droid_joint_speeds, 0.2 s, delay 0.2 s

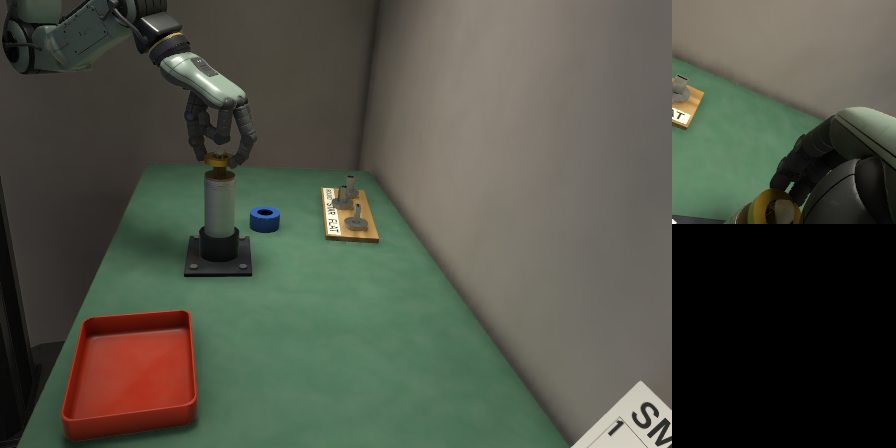R joints 57 -13 128 13 -79 -19, 346 -287 979, 2 -2 -100, 81 -58 3, 43, tips 19 24 149, 31 87 150, 8 86 150, -13 48 74. Torso joints 783. Camera 208 -1134 1245, 36 84 -41, 93 -35 10

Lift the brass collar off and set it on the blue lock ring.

[-0.53, 0.01, 0.17, -0.32, -0.10, 0.47, 0.75, 0.000, 0.000, 0.000, 0.000, 0.000, 0.000, 0.000, 0.000, 0.000, 0.000, 0.001, -0.008, 0.000]
